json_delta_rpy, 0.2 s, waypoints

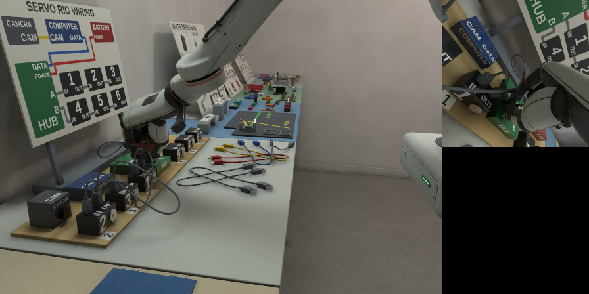R 765 -58 57, 11 -48 -87, 99 1 12, 0, tips 27 63 175, 31 89 179, 8 53 98, -14 52 85, -30 52 79. Base. Camera 396 795 344, 21 -94 -28, -98 -22 1

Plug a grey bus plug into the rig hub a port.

{"arm": {"position": {"x": 1.3, "y": -0.5, "z": -1.3}, "thumb": {"thumb_x": 6.4, "thumb_y": 17.0, "thumb_z": -6.9}, "index": {"index_x": -0.1, "index_y": -15.2, "index_z": -4.5}, "ring": {"ring_x": -0.1, "ring_y": -0.8, "ring_z": 0.7}, "little": {"little_x": 0.8, "little_y": 0.1, "little_z": -0.1}}, "base": {"forward": 0.0, "left": 0.1, "turn_left": 0.0}}
